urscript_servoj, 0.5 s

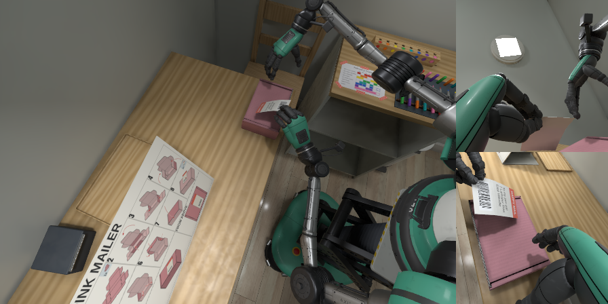R joints 79 31 -34 42 76 -99 -51, 613 -298 945, -27 2 -96, 50 85 -13, 96, tips 15 -12 123, 21 106 124, 4 106 125, -12 107 121, -28 104 102. L joints 33 15 -60 106 111 37 -80, 523 -131 963, 77 -52 -36, -41 2 -91, 0, tips 16 -40 124, 21 -50 126, 4 -53 125, -13 -47 121, -28 -49 110. Torso joints 225. Base. Camera 464 317 1570, 20 -32 -93, -82 -58 2
servoj([1.3850, 0.5431, -0.5937, 0.7365, 1.3346, -1.7349, -0.8818]) # right
rq_move(0) # right
set_thumb([0.015, -0.012, 0.123]) # right
set_index([0.021, 0.106, 0.124]) # right
set_middle([0.004, 0.106, 0.125]) # right
set_ring([-0.012, 0.107, 0.121]) # right
set_little([-0.028, 0.104, 0.102]) # right
servoj([0.5686, 0.2649, -1.0538, 1.8428, 1.9422, 0.6454, -1.3954]) # left
rq_move(255) # left
set_thumb([0.016, -0.040, 0.124]) # left
set_index([0.021, -0.050, 0.126]) # left
set_middle([0.004, -0.053, 0.125]) # left
set_ring([-0.013, -0.047, 0.121]) # left
set_little([-0.028, -0.049, 0.110]) # left
set_torso([0.225])
set_base([0.000, 0.000, 0.0000])

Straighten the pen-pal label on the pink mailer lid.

servoj([1.3771, 0.5468, -0.5910, 0.7526, 1.3351, -1.7309, -0.8663]) # right
set_index([0.021, 0.106, 0.125]) # right
set_middle([0.004, 0.107, 0.125]) # right
set_ring([-0.013, 0.107, 0.122]) # right
servoj([0.6121, -0.0121, -1.0629, 1.4531, 1.6317, 0.7733, -0.9617]) # left
set_thumb([0.018, -0.051, 0.120]) # left
set_index([0.021, -0.048, 0.124]) # left
set_middle([0.004, -0.050, 0.124]) # left
set_base([0.000, 0.000, -0.0001])
